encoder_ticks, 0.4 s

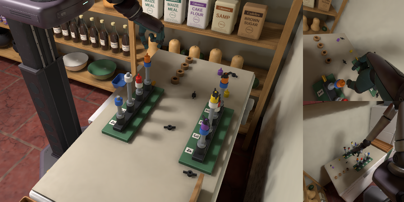R joints 38 44 43 128 11 -13 -55, 456 81 252, 2 1 -100, 84 54 3, 17, tips 15 24 124, 15 69 125, 7 43 73, -10 41 64, -22 39 59. Torso joints 932. Base. Camera 870 -681 739, -36 66 -66, 88 48 0
2475,2544,2538,3505,2173,1896,1418,17,15,24,124,15,69,125,7,43,73,-10,41,64,-22,39,59,932,0,0,2048

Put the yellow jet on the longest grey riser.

2246,2575,2404,3291,2260,1992,1442,18,15,24,124,15,69,125,7,44,74,-10,40,66,-21,39,60,932,0,0,2048
